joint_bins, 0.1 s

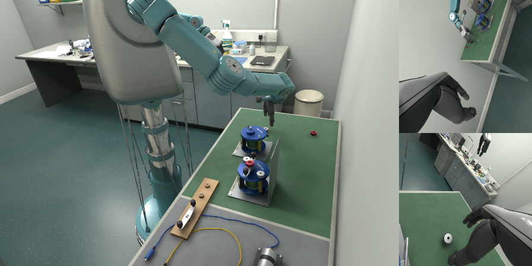R joints 38 35 -53 62 89 -51 -69, 469 -227 69, 0 0 -100, 35 94 0, 72, tips 15 3 125, 24 90 125, 6 90 125. L joints 44 67 -64 104 73 -35 -39, 459 297 210, 31 14 -94, -42 91 0, 11, tips 16 -28 124, 16 -65 125, 6 -43 74. Torso joints 492. Base. Camera -105 -1093 656, 24 81 -53, 94 -33 -9

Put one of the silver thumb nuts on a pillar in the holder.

125 124 129 121 129 131 122 135 128 130 128 128 126 128 128 125 128 128 128 128 128 128 128 128 29 128 128 128 128 128 128 128 128 128 128 128 128 128
